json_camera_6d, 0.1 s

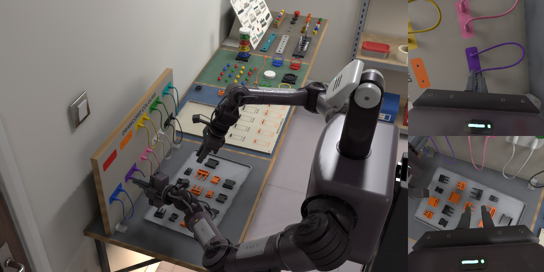R -15 76 1731, -45 72 53, -5 -62 78, 24. L -231 152 1636, -83 -29 48, -9 91 40, 2. Base. Camera 1276, 0 -78 -63
{"right": {"position": [-0.015, 0.076, 1.731], "rotation": [-0.891, -0.325, -0.316, -0.053, -0.618, 0.784], "gripper": 0.024}, "left": {"position": [-0.231, 0.152, 1.636], "rotation": [0.553, -0.289, 0.781, -0.090, 0.912, 0.400], "gripper": 0.002}, "base": [0.000, 0.000, 0.000]}

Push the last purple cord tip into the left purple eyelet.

{"right": {"position": [-0.016, 0.076, 1.732], "rotation": [-0.892, -0.324, -0.315, -0.053, -0.617, 0.785], "gripper": 0.024}, "left": {"position": [-0.240, 0.147, 1.640], "rotation": [0.557, -0.286, 0.780, -0.091, 0.912, 0.400], "gripper": 0.000}, "base": [0.000, 0.000, 0.000]}
